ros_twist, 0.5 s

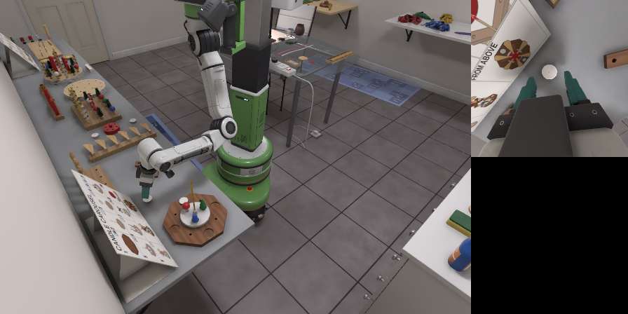R 779 14 832, 14 -21 -97, -83 -56 0, 58. Base. Camera 1267 751 1718, -64 -39 -66, -53 85 1

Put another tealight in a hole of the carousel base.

twist: {linear: {x: 0.002, y: -0.003, z: -0.009}, angular: {x: 0.00, y: 0.00, z: 0.00}}
gripper: {position: 0.058}
cmd_vel: {linear: {x: 0.000, y: 0.000}, angular: {z: 0.000}}
